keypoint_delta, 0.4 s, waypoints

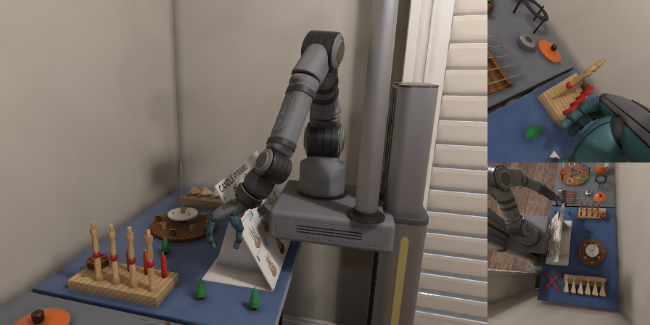R -42 386 757, 0 100 6, -99 -1 15, 38, tips 13 14 104, 20 65 106, 5 64 105. Base. Camera 537, 0 25 97, 100 0 0

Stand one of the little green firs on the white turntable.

R567561480491501479503501491t500500500i500500500m500500500 B500500500
